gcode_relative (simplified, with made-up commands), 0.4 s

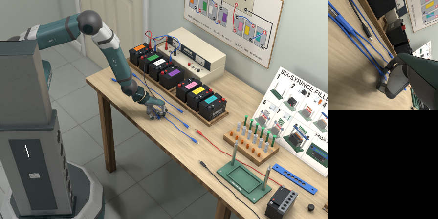R 16 -589 778, -33 -16 -93, 36 -93 3, 0, tips 18 36 105, 18 58 107, 7 44 65. Base. Camera -1459 -512 2226, 73 -5 -68, -5 -100 2

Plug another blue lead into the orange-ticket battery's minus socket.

G91 G1 X-1.2 Y-2.8 Z2.5 A-6.8 B15.0 C12.1 S0.3
